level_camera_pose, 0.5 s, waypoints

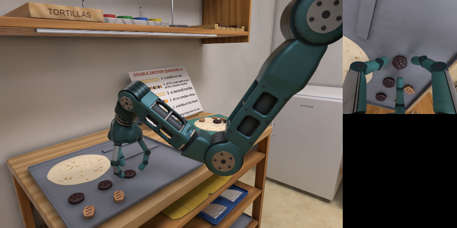R -141 348 615, 0 100 0, 63 0 -77, 60, tips 0 -39 152, 33 19 152, -33 19 152. Base. Camera 384, -1 28 96, 100 3 0
R465587404500600500563500423060t500500500i500500500m500500500 B500500500

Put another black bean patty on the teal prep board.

R465591405500600500563500423037t500512500i490494500m510494500
